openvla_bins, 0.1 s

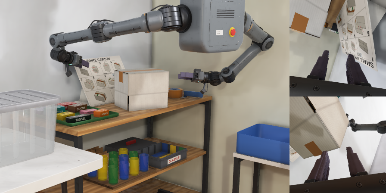R 214 -122 2614, -98 -8 -18, 19 -15 -97, 40. L -343 -177 2513, 51 20 84, -86 2 52, 40. Base. Camera 551, 1 -98 -19

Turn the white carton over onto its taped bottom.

120 132 144 143 118 118 109 141 139 128 132 141 131 110 128 128 128
